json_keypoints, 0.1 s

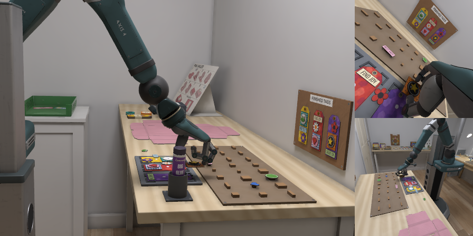R 69 -521 33, 0 -1 -100, -1 -100 1, 25, tips 16 20 106, 16 76 108, 6 44 66. Base. Camera -941 -300 343, 97 -17 -17, -16 -99 4
{"arm": {"points": [68.9, -520.4, 152.7, 68.9, -498.6, 32.6, 68.4, -543.4, 32.8], "thumb": [16.4, 20.0, 106.4], "index": [16.1, 76.1, 107.5], "middle": [6.4, 43.6, 66.4]}, "base": [0.0, 0.0, 0.000]}

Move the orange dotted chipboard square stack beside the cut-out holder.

{"arm": {"points": [62.5, -567.0, 154.0, 62.5, -546.5, 33.9, 61.8, -588.8, 34.1], "thumb": [16.5, 21.3, 106.2], "index": [16.1, 73.9, 107.0], "middle": [6.3, 43.6, 66.8]}, "base": [0.1, 0.0, 0.000]}
